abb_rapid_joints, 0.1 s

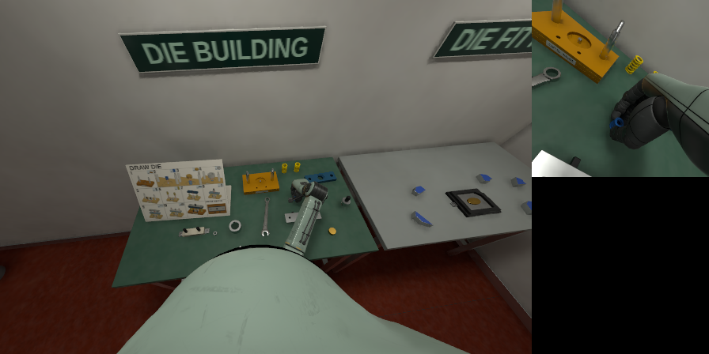R joints 32 12 94 21 -76 -35, 588 -221 24, -1 0 -100, 100 4 -1, 11, tips 19 39 148, 31 69 150, 8 69 149, -13 49 75. Torso joints 723. Base. Head -6 52. Camera 105 -8 846, 61 -6 -79, -10 -99 0
MoveAbsJ [32.4,11.9,94.0,20.7,-75.5,-34.6], vmax, fine, tool0;
g_MoveTo 11.1;
Set_thumb [19.1,38.6,148.3];
Set_index [30.7,68.8,150.2];
Set_middle [7.9,68.6,149.4];
Set_ring [-13.1,48.5,74.7];
Set_torso [722.7];
Set_base [0.0,0.0,0.0];
Set_head [-5.8,52.1];

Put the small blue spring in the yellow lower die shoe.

g_MoveTo 0.0;
Set_thumb [20.2,47.8,146.3];
Set_index [29.7,62.4,148.3];
Set_middle [7.4,64.1,147.7];
Set_ring [-13.1,48.5,71.8];
